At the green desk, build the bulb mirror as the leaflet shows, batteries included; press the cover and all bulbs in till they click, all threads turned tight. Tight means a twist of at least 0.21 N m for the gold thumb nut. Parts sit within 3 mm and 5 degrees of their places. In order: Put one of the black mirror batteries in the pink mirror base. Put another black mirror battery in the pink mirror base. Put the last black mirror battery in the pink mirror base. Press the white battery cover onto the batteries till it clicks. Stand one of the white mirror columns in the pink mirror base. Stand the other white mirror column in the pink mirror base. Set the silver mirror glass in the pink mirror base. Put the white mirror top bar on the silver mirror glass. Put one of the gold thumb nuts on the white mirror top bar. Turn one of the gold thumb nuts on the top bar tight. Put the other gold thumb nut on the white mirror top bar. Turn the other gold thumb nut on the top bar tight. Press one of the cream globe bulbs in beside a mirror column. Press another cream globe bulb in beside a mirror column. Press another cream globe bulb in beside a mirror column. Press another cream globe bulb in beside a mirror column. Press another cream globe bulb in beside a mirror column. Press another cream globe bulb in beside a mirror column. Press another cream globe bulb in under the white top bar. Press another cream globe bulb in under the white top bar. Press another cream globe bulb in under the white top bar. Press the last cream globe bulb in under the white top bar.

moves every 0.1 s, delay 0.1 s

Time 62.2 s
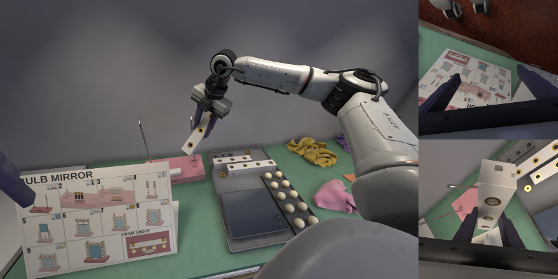C533 R488571376474593527582536456044e573520333 L419550272500600500421500438128e396496202 E463533

R467470504512489491500
R465469503512489491500
R463468503512489491500
R462469503512488491500
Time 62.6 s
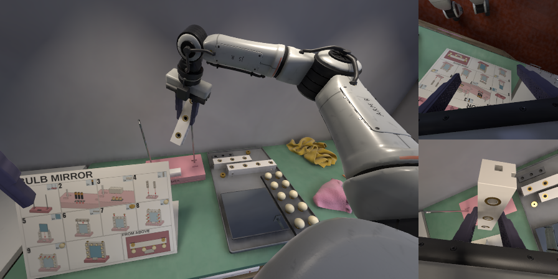C533 R473558377482590540593529477044e554511332 L419550272500600500421500438128e396496202 E463533

R459469504513488491500
R457469505513488492500
R454471506513488492500
R451473506513488492500
